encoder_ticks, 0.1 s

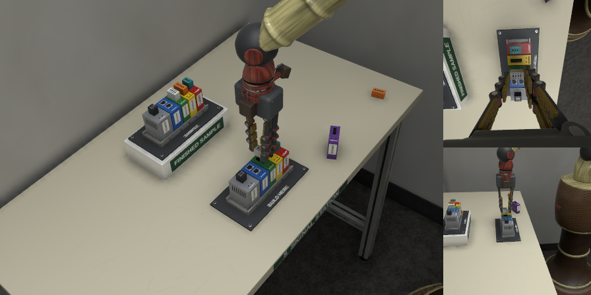R joints -18 25 27 81 0 46 -62, 632 195 1007, 0 0 -100, -98 18 -1, 28. Torso joints 305. Camera 245 895 1842, 40 -57 -72, -86 -50 -8
1844,2335,2356,2972,2044,2571,1347,28,305

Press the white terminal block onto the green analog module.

1843,2338,2359,2972,2044,2566,1349,20,305
